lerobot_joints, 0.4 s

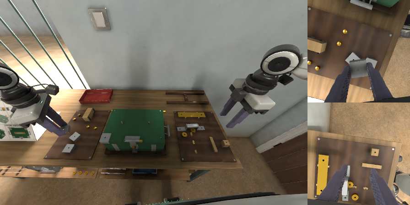R joints 119 75 -116 119 97 -89 139, 375 -350 952, 0 0 -100, -99 13 0, 52. L joints 87 72 -85 109 90 -93 -33, 416 362 927, 0 0 -100, -94 -33 0, 37. Torso joints 351. Base. Head -6 46. Camera 150 -8 1321, 69 -7 -72, -10 -99 0
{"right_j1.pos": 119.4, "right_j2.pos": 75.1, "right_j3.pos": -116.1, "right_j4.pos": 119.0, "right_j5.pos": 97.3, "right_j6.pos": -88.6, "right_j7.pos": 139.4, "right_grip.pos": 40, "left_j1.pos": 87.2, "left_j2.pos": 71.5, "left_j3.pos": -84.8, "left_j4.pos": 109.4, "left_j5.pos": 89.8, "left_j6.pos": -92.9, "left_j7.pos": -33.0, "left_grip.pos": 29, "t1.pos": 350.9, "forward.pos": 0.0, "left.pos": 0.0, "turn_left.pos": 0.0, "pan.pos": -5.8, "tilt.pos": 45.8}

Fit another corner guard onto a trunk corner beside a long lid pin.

{"right_j1.pos": 119.4, "right_j2.pos": 75.2, "right_j3.pos": -116.1, "right_j4.pos": 119.0, "right_j5.pos": 97.3, "right_j6.pos": -88.5, "right_j7.pos": 139.4, "right_grip.pos": 40, "left_j1.pos": 89.9, "left_j2.pos": 52.1, "left_j3.pos": -82.6, "left_j4.pos": 102.1, "left_j5.pos": 91.6, "left_j6.pos": -97.2, "left_j7.pos": 19.8, "left_grip.pos": 21, "t1.pos": 351.4, "forward.pos": -0.2, "left.pos": 0.0, "turn_left.pos": 0.0, "pan.pos": -5.8, "tilt.pos": 45.8}
